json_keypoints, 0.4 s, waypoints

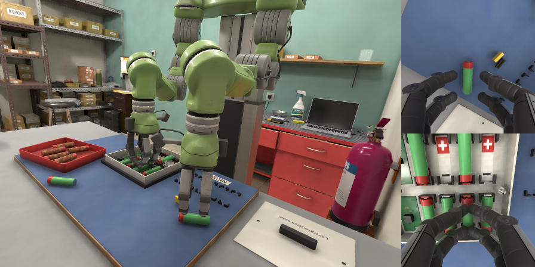R 523 44 53, 0 0 -100, 1 100 0, 0, tips 19 -5 147, 18 7 148, -18 6 146, -18 -7 147. L 586 285 66, 0 0 -100, -84 -54 0, 32, tips 19 24 146, 18 -24 147, -18 -24 146, -18 24 147. Base. Camera 878 488 314, -78 -55 -28, -59 80 9
{"right": {"points": [523.0, 43.6, 173.1, 523.0, 34.0, 53.1, 523.2, 54.0, 53.1], "thumb": [18.5, -4.9, 147.2], "index": [18.4, 7.3, 147.8], "middle": [-18.4, 6.1, 146.3], "ring": [-18.4, -6.9, 146.6]}, "left": {"points": [586.0, 284.3, 186.2, 564.0, 270.6, 66.3, 607.6, 298.5, 66.2], "thumb": [18.7, 24.1, 146.5], "index": [18.4, -23.7, 146.6], "middle": [-18.4, -24.1, 146.3], "ring": [-18.4, 23.7, 146.9]}, "base": [0.0, 0.0, 0.000]}

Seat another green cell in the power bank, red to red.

{"right": {"points": [523.4, 43.1, 157.4, 523.7, 33.2, 37.4, 523.8, 53.2, 37.4], "thumb": [18.4, 2.7, 143.4], "index": [18.4, -4.8, 142.7], "middle": [-18.4, -1.6, 142.6], "ring": [-18.4, 2.5, 142.6]}, "left": {"points": [586.7, 284.3, 185.9, 564.6, 270.5, 65.9, 608.2, 298.4, 65.8], "thumb": [18.8, 24.2, 146.5], "index": [18.4, -23.8, 146.5], "middle": [-18.4, -24.2, 146.3], "ring": [-18.4, 23.8, 146.9]}, "base": [0.1, 0.1, 0.000]}
